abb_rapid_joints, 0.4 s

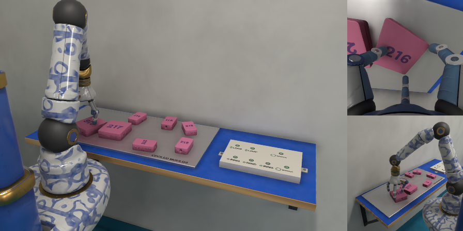R joints 3 18 32 117 -12 47 -35, 412 172 45, 1 2 -100, 32 95 3, 102, tips 0 -50 144, 54 33 146, -55 33 146. Torso joints 424. Base. Camera -583 -605 584, 85 33 -40, 36 -93 0
MoveAbsJ [2.9,17.7,32.4,117.1,-11.6,47.3,-35.0], vmax, fine, tool0;
g_MoveTo 101.6;
Set_thumb [0.0,-49.7,144.3];
Set_index [53.8,32.6,146.2];
Set_middle [-54.7,32.8,146.2];
Set_torso [423.7];
Set_base [0.0,0.0,0.0];

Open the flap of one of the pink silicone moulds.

MoveAbsJ [5.3,17.8,32.9,119.4,-9.5,43.5,-38.1], vmax, fine, tool0;
g_MoveTo 124.7;
Set_thumb [0.0,-85.1,142.3];
Set_index [54.8,31.6,146.2];
Set_middle [-54.7,32.5,146.6];
Set_torso [422.4];
